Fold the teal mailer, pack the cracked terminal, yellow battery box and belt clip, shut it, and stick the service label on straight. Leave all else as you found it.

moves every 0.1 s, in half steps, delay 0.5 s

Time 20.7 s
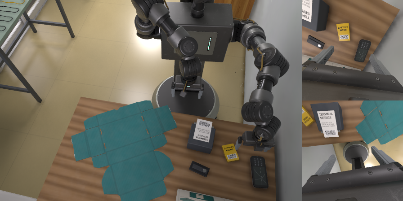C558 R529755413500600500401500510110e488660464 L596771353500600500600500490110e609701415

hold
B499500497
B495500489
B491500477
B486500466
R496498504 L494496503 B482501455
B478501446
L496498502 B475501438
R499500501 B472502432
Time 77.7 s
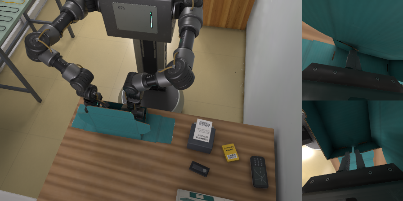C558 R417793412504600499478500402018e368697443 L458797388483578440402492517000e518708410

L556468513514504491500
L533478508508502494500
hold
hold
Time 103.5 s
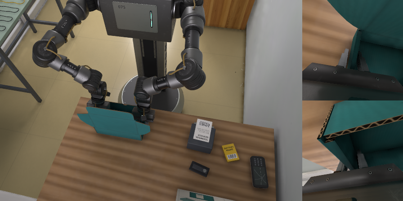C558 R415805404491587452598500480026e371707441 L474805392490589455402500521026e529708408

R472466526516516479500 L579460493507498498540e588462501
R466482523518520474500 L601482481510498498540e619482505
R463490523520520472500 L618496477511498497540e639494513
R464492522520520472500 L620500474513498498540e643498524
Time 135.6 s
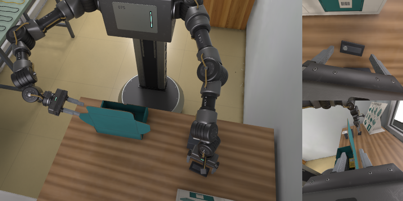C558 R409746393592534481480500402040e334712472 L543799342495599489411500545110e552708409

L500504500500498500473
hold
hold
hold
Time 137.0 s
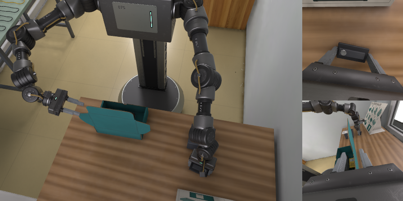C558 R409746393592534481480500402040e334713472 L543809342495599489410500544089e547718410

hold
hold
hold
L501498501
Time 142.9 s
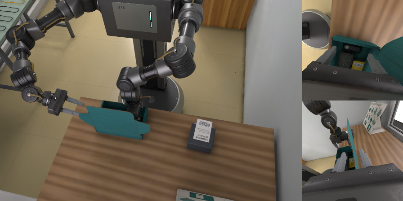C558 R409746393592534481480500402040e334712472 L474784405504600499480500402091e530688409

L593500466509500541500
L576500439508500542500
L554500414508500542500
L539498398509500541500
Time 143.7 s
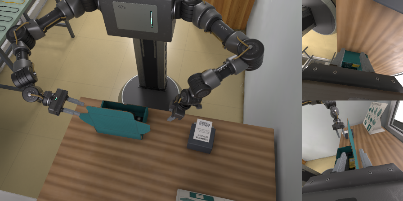C558 R410746393592534481480500402040e334712472 L511783401457590509480500402046e591698425

L418452450508500542500
L403446458508500542500
L396442463508500542500
L399444465508498539500
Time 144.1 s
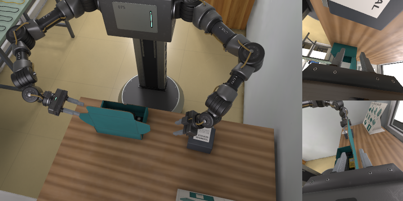C558 R409746393592534481480500402040e334712472 L515781382434573514480501402046e591705425

L434462478506498527500
hold
hold
hold
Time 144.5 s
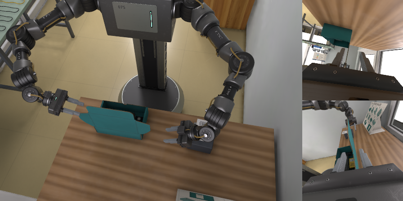C558 R410746393592534481480500402040e334712472 L501772370416551517480500402046e581712420

hold
hold
hold
R497500500
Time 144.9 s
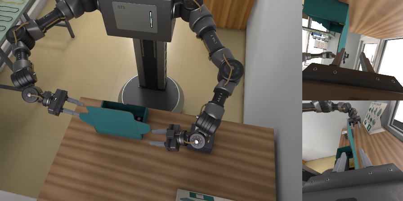C558 R409746393592534481480500402040e334712472 L487765366408534519480500402046e573718417

hold
hold
hold
R530500497
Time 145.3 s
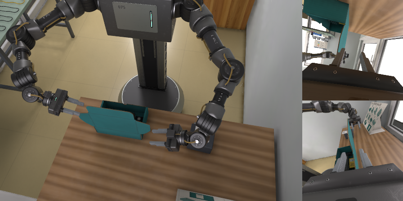C558 R410746393592534481480500402040e334712472 L487765366408534518481500402046e573718417

R559500494500498500472
R577500492 L500500500
R576498488
R573498488e527504470
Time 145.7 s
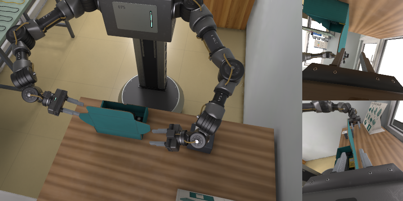C558 R409746393592534481480500402040e334712472 L487765366408534518481500402046e573718417

R569500489
R546500493
hold
hold
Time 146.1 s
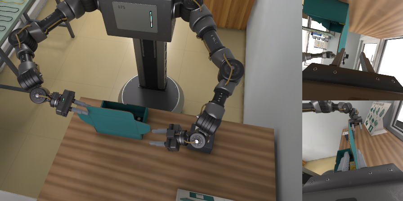C558 R420746391592534482481500402015e337714469 L487765366408534518481500402046e573718417

R499498501500500500488
hold
hold
hold
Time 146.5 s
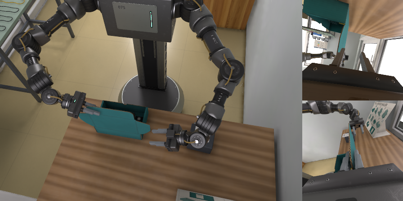C558 R432746389592534482481500402012e342715463 L487765366408534518481500402046e573718417

R500500500 L496500502500500500504
L474498511
L452498524500500500508e500504500
L459500533
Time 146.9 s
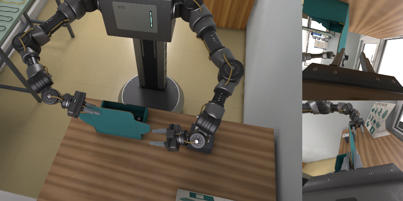C558 R431746389592534482481500402003e342715463 L487765366408534518481500402046e573718417

L481500542500500500508
L492500544
L487500545
L474500541
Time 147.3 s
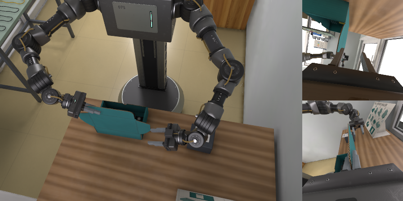C558 R431746389592534482481500402002e342715463 L484765367408534518481500402054e573718417

L466498537
L462498533
L462500530500500500492
L460500526
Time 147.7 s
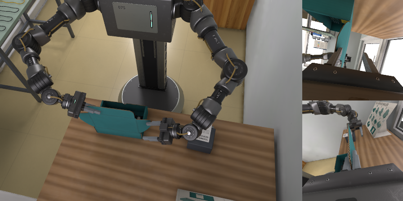C558 R431746390593534484483500402002e342715463 L480765375408534518481500402062e577720419

L459500522500500503464
L455498514
R503500500500502500528 L455500508500498500460
L460500494
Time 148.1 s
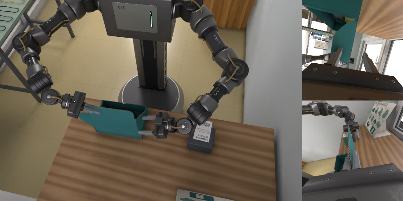C558 R431746389592534483482500402002e342715463 L474765381408535518480500402062e578721420

R497500500 L468500487
R462500506 L484500485500500500500
R426500514
R405500519
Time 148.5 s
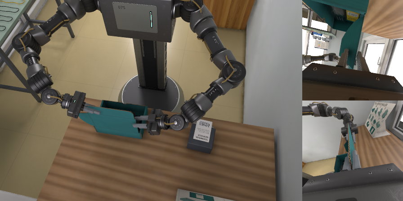C558 R431746389592534483481500402005e342715463 L465765385408534518481500402014e575724419

R400500515500500500516
R409506490
R423516463
R442532448
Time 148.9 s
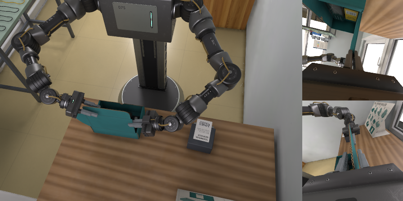C558 R427746390592534482481500402030e341715464 L461765383408534519480500402005e571724417

R458548448
R477568469
R491578492500500500504
R502566515
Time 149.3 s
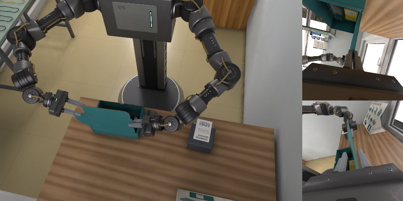C558 R408747391592534482481500402042e335712471 L461765383408534518480500402005e570724417

R507544531500502500512
R516520539
R525510541
R534504536e477504528
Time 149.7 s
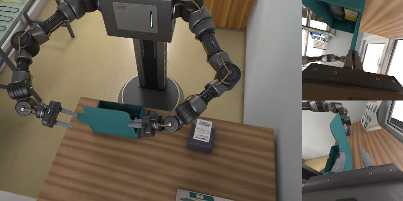C558 R401757383592534483481500402050e341713463 L461765383408534519480500402005e570724417

R542502528e487504518
R551500522
R555500517500498500497
R555500514
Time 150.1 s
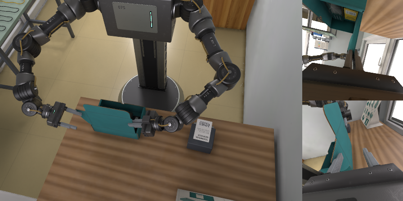C558 R402764388592534481480500402062e340719467 L462765384408534520479500402005e570724417

R553500513500500500474
R553500504
R549500496500500500467
R546498485
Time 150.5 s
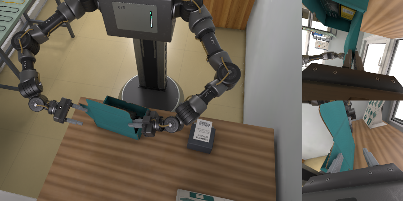C558 R409765393592534482481500402062e336720471 L462765383408534520479500402008e570724417

R546498476
R539498478
hold
hold
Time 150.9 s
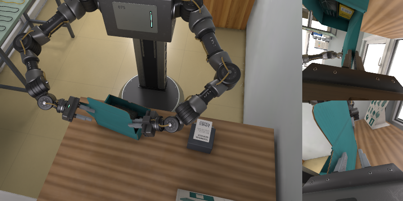C558 R419765395592534483481501402021e338723470 L462765383408534519480500402009e571724417

hold
R504492496
R481484494499504501503
R459476495
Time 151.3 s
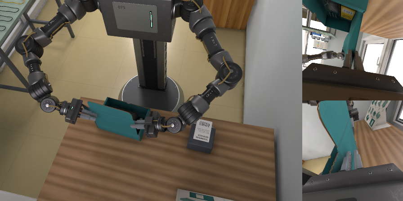C558 R422765392593534483482501402009e341723467 L464765382408535518480500402007e572723417

R445472501500506500500
R431466511501508501500
R422460521501510501534
R433446529500514500500
R454438534500514500500e452472565
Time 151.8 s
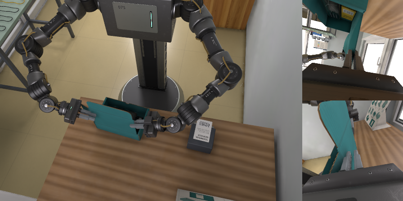C558 R420764391593534483482500402010e340722467 L463765383408534519480500402007e571724417

R491444543500512500500e460482559
R521456546500510500500e470488551
R526478534
R512490514
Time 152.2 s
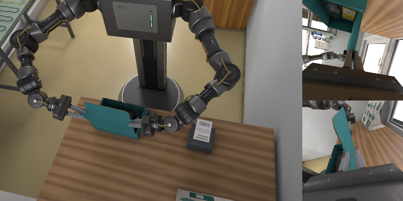C558 R408758393591535479477500403026e334718474 L461765384408534520479500402006e570724417

R501498501
hold
hold
R497502470500484500494
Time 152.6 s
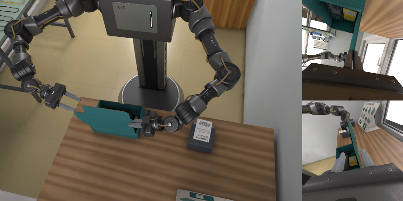C558 R404747401589535471469500405046e326715485 L461765383408534519480500402005e570724417

R497502444500472500500
R521498441500476500500
R550498459500488500500
R571498481
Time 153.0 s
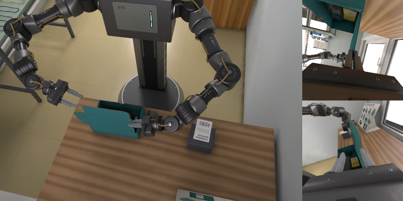C558 R406746402589535470468500405046e325714487 L461765383408534519480500402004e570724417

R577498486500500500476
R580500486
R576500485
R549500490
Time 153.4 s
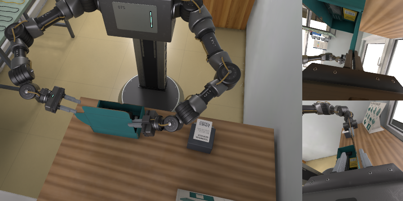C558 R406746395592534481480500402040e332712475 L461765383408534519480500402004e570724417

hold
hold
hold
hold
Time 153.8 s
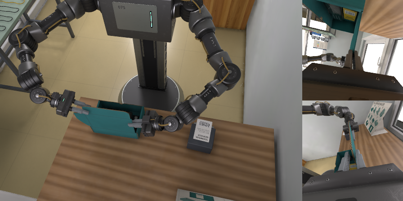C558 R421746391592534483482500402016e338714467 L461765383408534518480500402004e571724417

R500500500500500500484
hold
hold
hold
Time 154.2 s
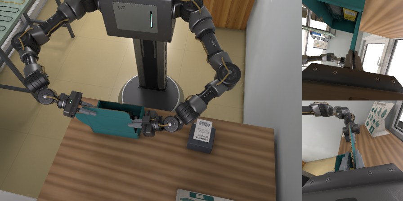C558 R427746390592534483482500402016e341715465 L461765383408534518480500402004e570724417

hold
hold
L500500497500498500510
hold
hold
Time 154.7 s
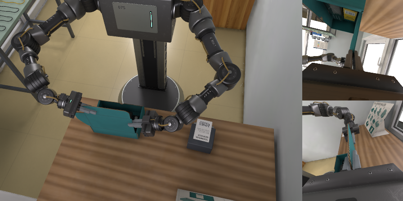C558 R427746390592534483481500402003e341715465 L461765384408534519480500402004e570724417

hold
L493500502
L483500504
L472500504
L466498505
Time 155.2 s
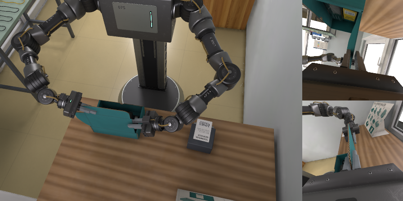C558 R427746390592534482481500402002e341715465 L461765383408534519480500402015e570724417

L473498503500498500500
hold
hold
hold
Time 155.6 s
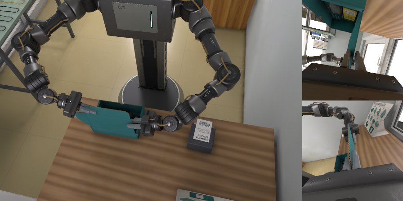C558 R427746390592534482481500402002e340715465 L460765384408534518481500402015e570724417

hold
L500500500500500500485
hold
hold
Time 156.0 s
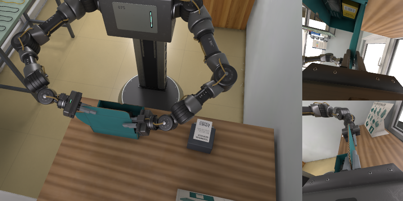C558 R427746390592534482481500402002e340715465 L455765384408534518481500402015e567725416

hold
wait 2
R501500501500498500528
hold
hold
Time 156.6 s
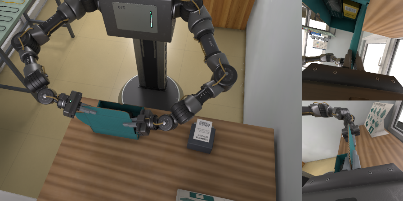C558 R427746389592534482481500402002e340715465 L455765385408534518480500402008e567725416

hold
hold
hold
hold
hold
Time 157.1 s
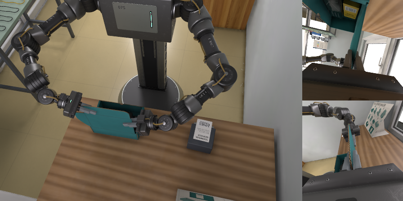C558 R427746390592534482481500402012e341715465 L456765384408534519480500402008e567725416

R494500503
R466500507
R434500513
R413500516
R413500513500500500516e472478534
R416504500
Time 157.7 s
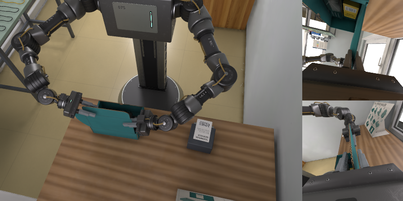C558 R427746390592534483482500402030e341715465 L455765384408534518480500402008e567725416

R425506481
R434516459
R446524446
R467544456
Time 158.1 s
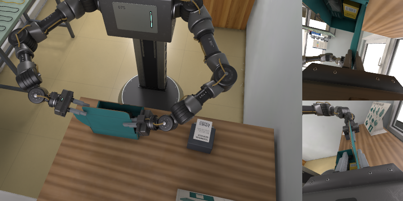C558 R414746392592534483482500402030e336714469 L456765384408534518481500402008e567725416

R483562477
R494578495
R499576501
R503552503
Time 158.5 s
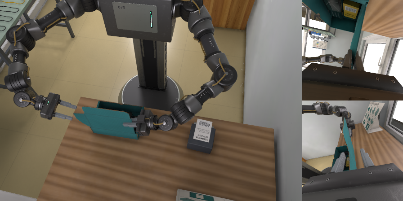C558 R400748387592534483482500402046e336710470 L456765384408534518481500402008e567725416

hold
hold
hold
hold
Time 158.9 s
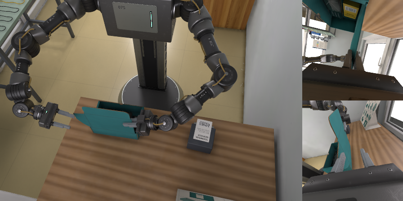C558 R396760383592534483482500402046e342713463 L455765384408534518481500402008e567725416

R502500515500500500508
R509500529500498500516
R516500536
R523498531
R531498528
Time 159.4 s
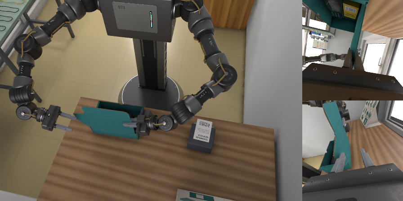C558 R397765383592534483482500402046e343717462 L455765384408534518481500402008e567725416

R534498522
R525498514
hold
hold
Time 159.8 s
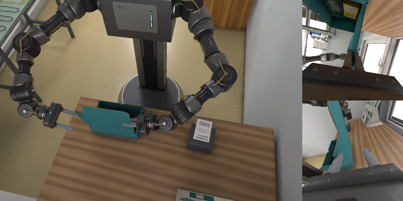C558 R398765388592534483482500402062e340718466 L455765384408534519480500402008e567725416

hold
R520498505
R537498509501500499497
R546500512
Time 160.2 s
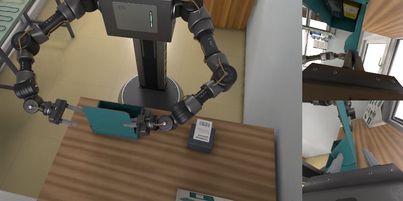C558 R403765392592535483482500402062e337719470 L456765384408534519480500402008e567725416

R546500512500500500477
R547500505
R548500495500500500465
R546500482
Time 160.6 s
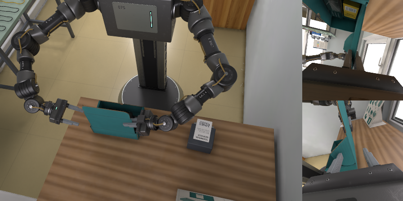C558 R404765392592535483483500402062e337720470 L456765384408534519480500402008e567725416

R543500479
R532502486
hold
hold
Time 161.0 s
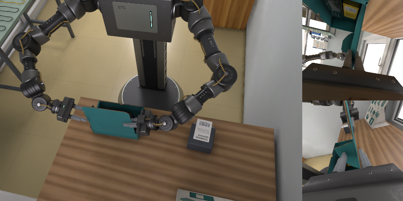C558 R414765394592535484483500401030e338722470 L456765384408534518481500402008e567725416

R500500500
hold
R492500506500500500540e492492506
R473500518500500500540
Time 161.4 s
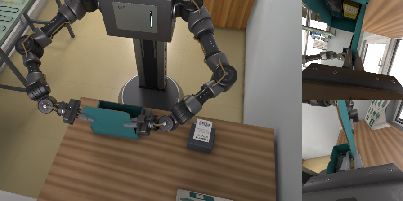C558 R420765391593534484483500402011e341723466 L456765384408534519480500402008e567725416

R451500521500502500540
R438500512500502500535
R432498503500500500519
R426494498
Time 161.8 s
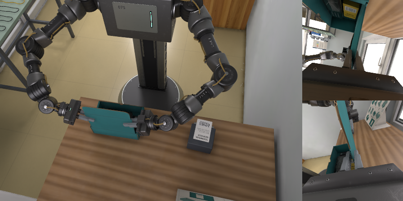C558 R420765391593534484483500401011e341723466 L456765384408534518481500402008e567725416

R418490501
R413488507
R433486518502502507460 L502502507492500500500
R475486528504508520460 L504502520478500504500
